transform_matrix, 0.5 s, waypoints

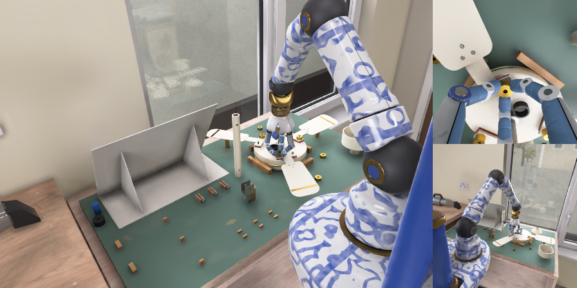R 502 -148 102, 0 0 -100, 100 9 0, 15, tips 0 -15 146, 14 8 146, -14 8 145. Base. Camera -174 554 733, 72 -47 -52, -58 -81 -8
matrix: -0.087 0.996 -0.003 0.502 0.996 0.087 -0.005 -0.148 -0.004 -0.003 -1.000 0.102; gripper: 0.015; thumb: 0.000 -0.015 0.146; index: 0.014 0.008 0.146; middle: -0.014 0.008 0.145
base: 0.000 0.000 0.000

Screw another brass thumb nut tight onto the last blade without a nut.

matrix: 0.858 0.513 -0.001 0.503 0.513 -0.858 -0.003 -0.147 -0.002 0.002 -1.000 0.103; gripper: 0.001; thumb: 0.000 0.000 0.138; index: -0.004 -0.003 0.135; middle: 0.004 -0.001 0.134
base: 0.001 -0.001 0.000
